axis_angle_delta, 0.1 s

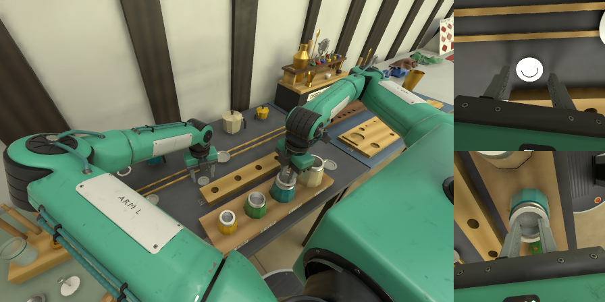R 362 -86 114, 0 1 -100, -99 13 0, 27. L 578 115 32, 0 1 -100, -23 -97 0, 60. Base. Camera 109 314 619, 62 -40 -68, -55 -84 0

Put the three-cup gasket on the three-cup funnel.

right position: 0.1 0.0 -0.6; gripper: 3.0
left position: 0.0 -0.1 -1.0
base: 0.0 0.0 0.0
